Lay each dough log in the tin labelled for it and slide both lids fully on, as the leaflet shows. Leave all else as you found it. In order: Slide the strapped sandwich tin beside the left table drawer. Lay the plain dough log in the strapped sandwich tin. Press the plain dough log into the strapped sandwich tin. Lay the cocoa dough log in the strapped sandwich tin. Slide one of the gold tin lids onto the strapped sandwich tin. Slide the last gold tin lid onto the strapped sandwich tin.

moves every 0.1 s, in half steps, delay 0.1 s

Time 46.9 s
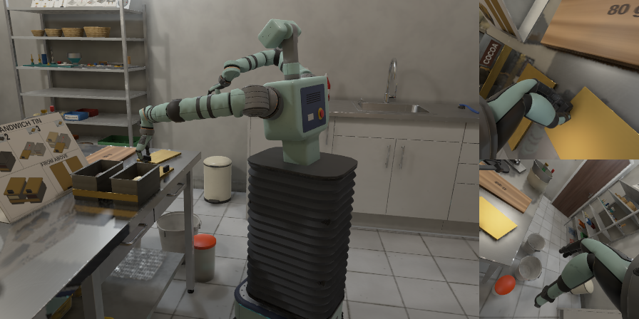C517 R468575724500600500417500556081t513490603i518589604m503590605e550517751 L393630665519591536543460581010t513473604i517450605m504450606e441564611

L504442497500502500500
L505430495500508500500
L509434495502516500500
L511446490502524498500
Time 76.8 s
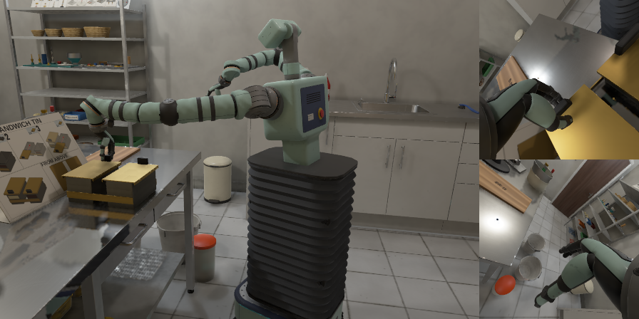C517 R468575724500600500417500556081t513490603i518589604m503590605e550517751 L373609593493593464480463409025t513479604i517442605m504441605e440559576

L508434513
L512424527
L517432550
L520446570
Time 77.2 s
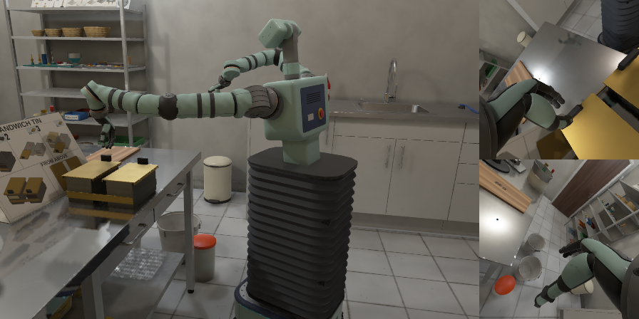C517 R468575724500600500417500556081t513490603i518589604m503590605e550517751 L374595597492593464480463409025t513479604i517442605m504441605e440554575

L519462566
L515474550
L510486527
hold
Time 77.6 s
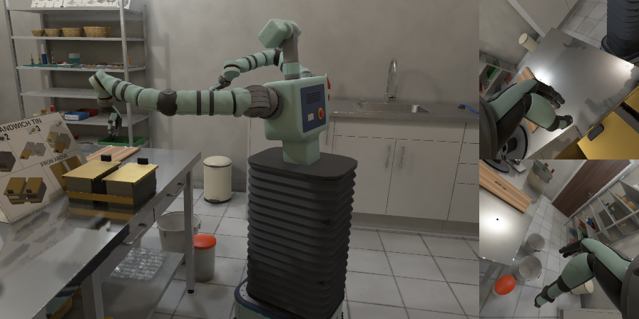C517 R468575724500600500417500556081t513490603i518589604m503590605e549517751 L376588610492593464480463409025t513479604i517442605m504441605e439552579

hold
hold
hold
hold
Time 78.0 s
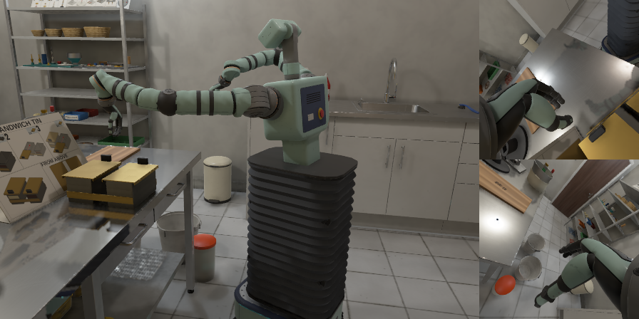C517 R468575724500600500417500556081t513490603i518589604m503590605e550517751 L377588610493593464480464409025t513479604i517442605m504441605e439551579

hold
hold
hold
hold
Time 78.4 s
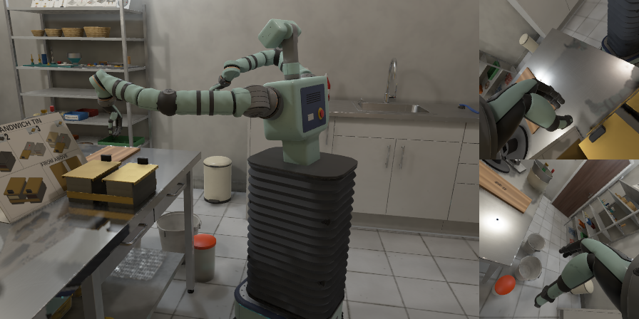C517 R468575724500600500417500556081t513490603i518589604m503590605e550517751 L376588610493593464480464409025t513479604i517442605m504441605e439551579

hold
hold
hold
hold
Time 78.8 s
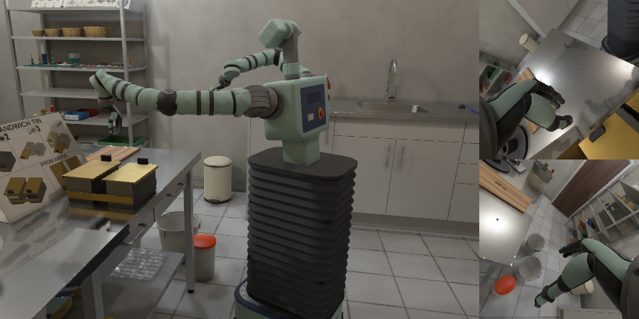C517 R468575724500600500417500556081t513490603i518589604m503590605e550517751 L377588610493593464480464409025t513479604i517442605m504441605e439551579

done
